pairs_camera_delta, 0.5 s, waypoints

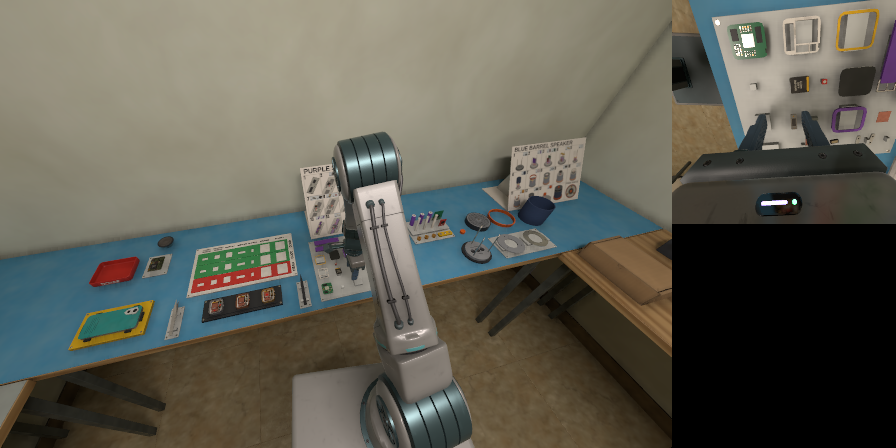R 59 169 880, 0 71 70, -25 -68 69, 50. Base. Camera 771, 0 -72 -70

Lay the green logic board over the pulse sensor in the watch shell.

position x=-88 y=+43 z=-38 rotation rx=-0.1 ry=-0.1 rz=+0.0 | base forward=+0 left=+0 turn_left=+0.0
